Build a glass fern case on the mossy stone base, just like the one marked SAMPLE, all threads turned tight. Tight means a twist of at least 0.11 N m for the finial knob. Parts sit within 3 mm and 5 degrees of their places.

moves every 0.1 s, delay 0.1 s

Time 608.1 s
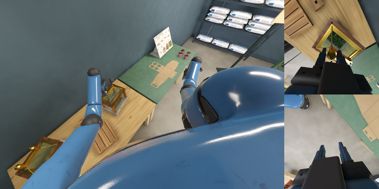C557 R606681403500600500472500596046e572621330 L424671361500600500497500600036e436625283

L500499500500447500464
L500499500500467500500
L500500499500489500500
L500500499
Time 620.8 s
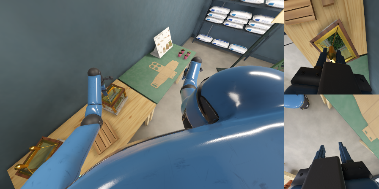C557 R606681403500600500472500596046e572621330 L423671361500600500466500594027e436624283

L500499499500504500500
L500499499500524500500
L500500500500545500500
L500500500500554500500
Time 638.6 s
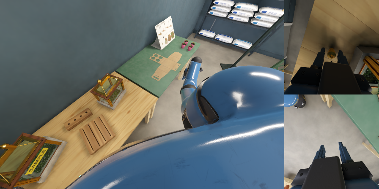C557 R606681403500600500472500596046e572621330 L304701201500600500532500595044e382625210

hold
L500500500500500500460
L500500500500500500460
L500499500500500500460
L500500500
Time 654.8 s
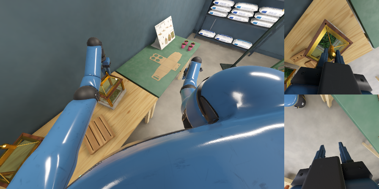C557 R606681403500600500472500596046e572621330 L434635382500600500600500492026e440591304

L500500500500557500500
L500500500500557500500
L500500500500557500500
L501500500500557500500
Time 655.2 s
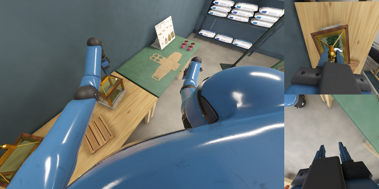C557 R606681403500600500472500596046e572621330 L433635382500600500558500418026e440590304

L501500500500556500500
L501500500500557500500
L500500500500557500500
L500500499500557500500
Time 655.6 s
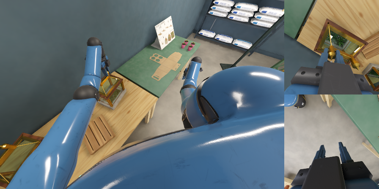C557 R606681403500600500472500596046e572621330 L433635382500600500475500403026e440590304

L500500499500557500500
L501500500500557500500
L501500500500553500500
L500500499500533500500
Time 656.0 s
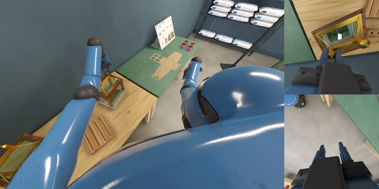C557 R606681403500600500472500596046e572621330 L434635382500600500410500456026e440590304

hold
hold
hold
L500500500500500500510
hold
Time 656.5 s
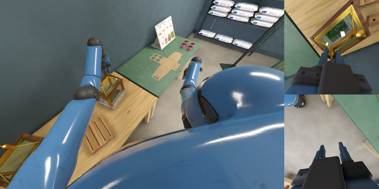C557 R606681403500600500472500596046e572621330 L433635382500600500403500474026e440590304

hold
hold
hold
hold
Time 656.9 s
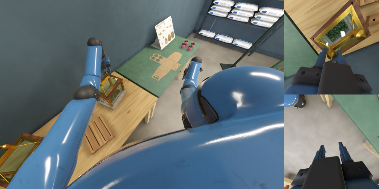C557 R606681403500600500472500596046e572621330 L433636382500600500403500474036e440590304

L500499499500487500500
L500499499500464500500
L500500500500449500500
L500500500500445500500
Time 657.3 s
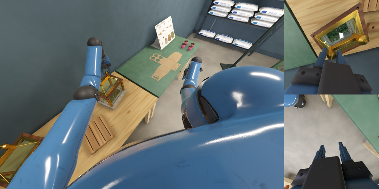C557 R606681403500600500472500596046e572621330 L434636382500600500413500451036e440590304

L500499500500445500500
L500499499500445500500
L500499499500444501500
L500500500500444501500
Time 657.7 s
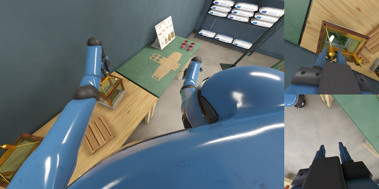C557 R606681403500600500472500596046e572621330 L434635382500600500479500402036e440590304

L500500500500444500500
L500500500500444500500
L500500500500444500500
L500499500501444500500
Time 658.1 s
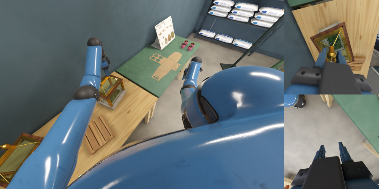C557 R606681403500600500472500596046e572621330 L433636382500600500561500421036e440590304

L500499499501445500500
L500500499500445500500
L500500500500444500500
L500499500500444500500
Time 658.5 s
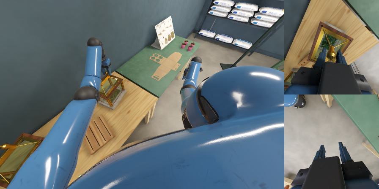C557 R606681403500600500472500596046e572621330 L434636382500600500600500494036e440591303

L500499500500444500500
L500500499500444500500
L500500499501445500500
L500500500501445500500
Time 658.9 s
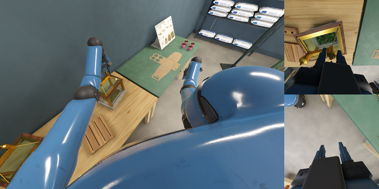C557 R606681403500600500472500596046e572621330 L433636382500600500570501572036e440590304

L500499500500444500500
L500499500500444500500
L500500500500457500464
L500500499500480500500
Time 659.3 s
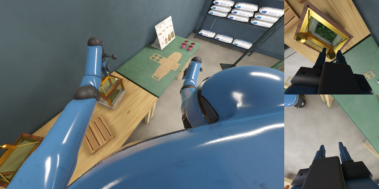C557 R606681403500600500472500596046e572621330 L434635382499600500503500600036e440590304

L500499499501495500500
hold
hold
hold
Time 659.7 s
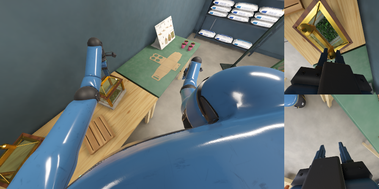C557 R606681403500600500472500596046e572621330 L434636382499600501474499597026e440591303

L500500500499513500500
L500500500499536500500
L500500500500551500500
L500500500500555500500
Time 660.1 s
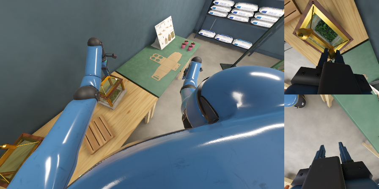C557 R606681403500600500472500596046e572621330 L434636382499600500500500600026e440591304

L500500500499555500500
L500500500499555500500
L500500500500556500500
L500500499500556500500
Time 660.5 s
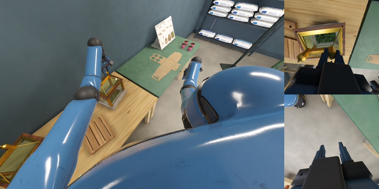C557 R606681403500600500472500596046e572621330 L434636382500600500575500566026e440591304

L500500500499556500500
L500500500499556500500
L500500500500556500500
L500500500500556500500
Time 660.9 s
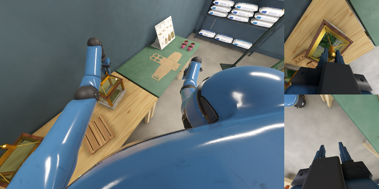C557 R606681403500600500472500596046e572621330 L434636382500600500600500498026e440590304

L500500500500556500500
L500500500500556500500
L500500500500556500500
L501500500500555500500
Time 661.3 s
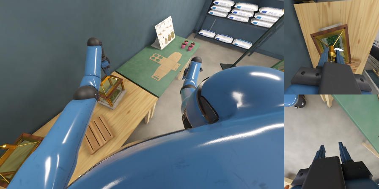C557 R606681403500600500472500596046e572621330 L433636382500600500555500416026e440590304

L501500500500556500500
L500500500500556500500
L500500500500556500500
L500500500500556500500
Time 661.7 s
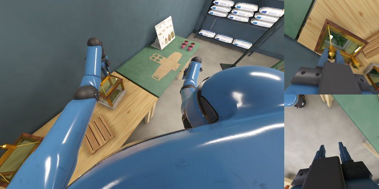C557 R606681403500600500472500596046e572621330 L434636382500600500483500401026e440590304

L501500500500556500500
L501500499500556500500
L500500499500543500500
L500500500500520500500
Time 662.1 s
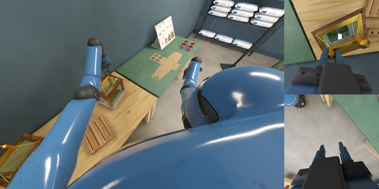C557 R606681403500600500472500596046e572621330 L434636382500600500409500458026e440590304

hold
hold
L500500500500500500510
hold
hold
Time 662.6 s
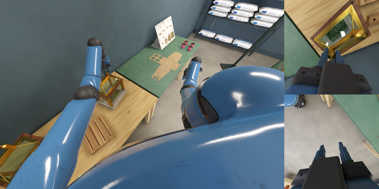C557 R606681403500600500472500596046e572621330 L433636382500600500403500475026e440590304

hold
hold
hold
L500499499500496500500
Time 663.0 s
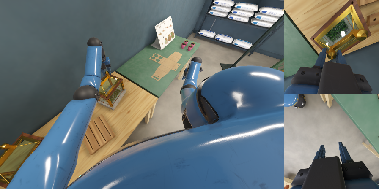C557 R606681403500600500472500596046e572621330 L433636382500600500403500475036e440590304

L500499499500476500500
L500500499500455500500
L500500500500446500500
L500500500500444500500
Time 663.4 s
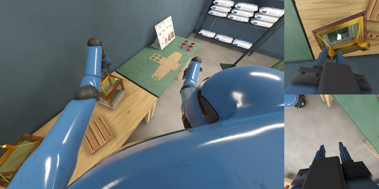C557 R606681403500600500472500596046e572621330 L434636382500600500425500434036e440591304

L500499500500444500500
L500499500500444500500
L500499500500444500500
L500500499500444500500
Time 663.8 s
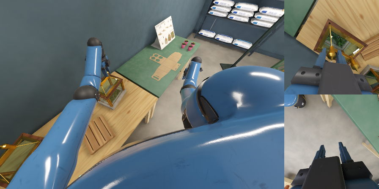C557 R606681403500600500472500596046e572621330 L434636382500600500501500400036e440590304

L500500499500445500500
L500500500500445500500
L500499500500444500500
L500499500500444500500
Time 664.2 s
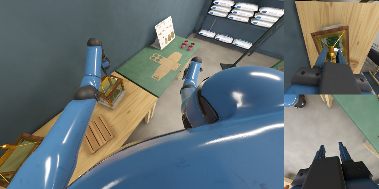C557 R606681403500600500472500596046e572621330 L434636382500600500576500435036e440591303

L500500499500444500500
L500500499500444500500
L500500500500444500500
L500499500500445500500
